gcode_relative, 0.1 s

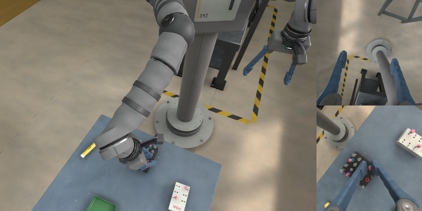R 634 -310 58, -11 32 -94, 94 34 0, 11. L 416 120 230, 0 0 -100, -37 -93 0, 124. Camera 860 -294 734, -56 4 -83, 7 100 0

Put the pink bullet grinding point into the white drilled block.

T1 G91 G1 X0.0 Y0.0 Z0.0 A0.0 B0.0 C0.0 S8.0
